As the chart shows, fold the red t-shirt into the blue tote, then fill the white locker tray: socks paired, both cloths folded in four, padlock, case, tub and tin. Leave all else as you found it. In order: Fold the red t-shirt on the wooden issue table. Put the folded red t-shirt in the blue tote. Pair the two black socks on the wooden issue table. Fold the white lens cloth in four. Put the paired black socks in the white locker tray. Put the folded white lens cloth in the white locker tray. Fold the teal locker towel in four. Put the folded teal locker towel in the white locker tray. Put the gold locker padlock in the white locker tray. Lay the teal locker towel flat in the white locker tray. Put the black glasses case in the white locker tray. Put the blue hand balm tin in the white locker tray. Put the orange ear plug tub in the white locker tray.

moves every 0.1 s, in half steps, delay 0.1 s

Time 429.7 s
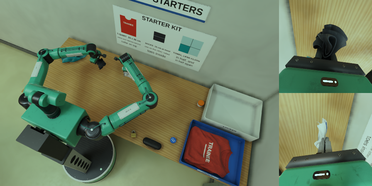C561 R489808471511597524522475594003e526760376 L421816495507598516461518410019e325775478

B500499500
B500497500
R499498497 B500495500
B500494500
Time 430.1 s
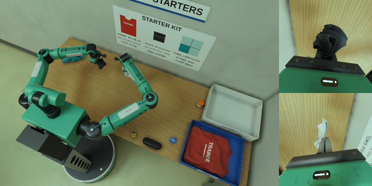C561 R490808471511597523522475594003e526760376 L421816495507598516461518410019e325775478

B500493500
B500492500
B500491500
B500490501
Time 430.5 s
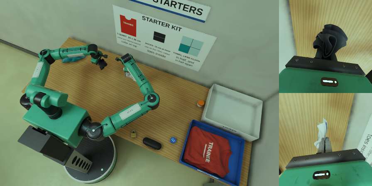C561 R492808470511597524522475594003e529760374 L424816494507598516461518410019e328775477

B500490501
B500489500
B500489499
B500489500
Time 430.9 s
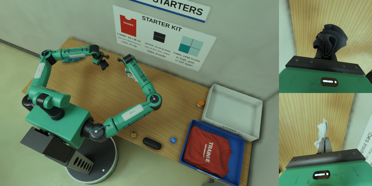C561 R496808468511597524522475594003e533760373 L427816493507598516461518410019e331775475

B500490500
B500490500
B500491500
B500491501
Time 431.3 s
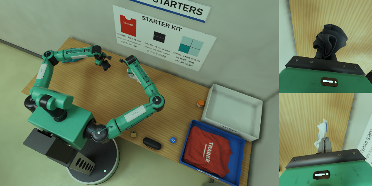C561 R500808466511597524522475594003e537760371 L432816491507598516461518410019e336775473

B500492500
B500493500
B500495500
B500496500
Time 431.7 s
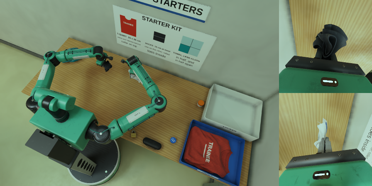C561 R503808465511597524522475594003e540760370 L435816489507598516461518410019e339775472

B500497500
hold
hold
B500498500
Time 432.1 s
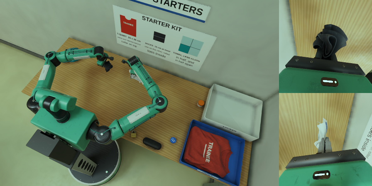C561 R504808464511597524522475594003e541760369 L436816489507598516461518410019e340775471

B500497500
B500495500
B500494500
B500493500
